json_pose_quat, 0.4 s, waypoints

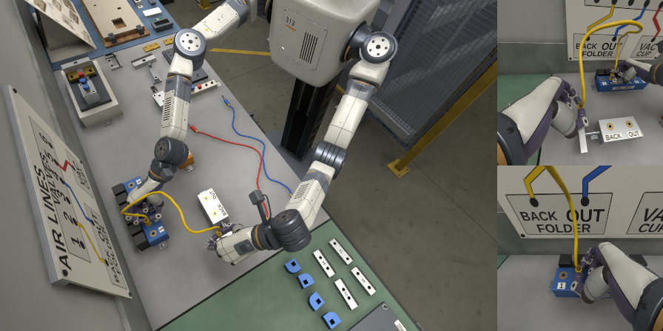R 822 5 53, 39 48 -79, 83 -55 7, 2, tips 21 35 105, 19 58 108, 6 45 63, -10 44 56, -22 41 50. L 723 196 113, -8 -63 -77, -99 13 0, 3, tips 18 -33 107, 18 -57 109, 6 -45 62, -10 -43 56, -22 -42 51. Base. Camera 854 380 842, -41 -31 -86, -65 76 4
{"right": {"position": [0.822, 0.005, 0.053], "rotation": [0.125, -0.827, -0.456, -0.302], "gripper": 0.002, "thumb": [0.021, 0.035, 0.105], "index": [0.019, 0.058, 0.108], "middle": [0.006, 0.045, 0.063], "ring": [-0.010, 0.044, 0.056], "little": [-0.022, 0.041, 0.050]}, "left": {"position": [0.723, 0.196, 0.113], "rotation": [0.253, 0.620, -0.708, 0.224], "gripper": 0.003, "thumb": [0.018, -0.033, 0.107], "index": [0.018, -0.057, 0.109], "middle": [0.006, -0.045, 0.062], "ring": [-0.010, -0.043, 0.056], "little": [-0.022, -0.042, 0.051]}, "base": [0.000, 0.000, 0.000]}

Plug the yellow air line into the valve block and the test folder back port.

{"right": {"position": [0.823, 0.006, 0.049], "rotation": [0.128, -0.830, -0.456, -0.295], "gripper": 0.000, "thumb": [0.021, 0.056, 0.091], "index": [0.023, 0.036, 0.092], "ring": [-0.010, 0.044, 0.055]}, "left": {"position": [0.727, 0.196, 0.110], "rotation": [0.255, 0.620, -0.708, 0.223], "gripper": 0.000, "thumb": [0.020, -0.056, 0.092], "index": [0.024, -0.034, 0.090], "little": [-0.021, -0.041, 0.051]}}
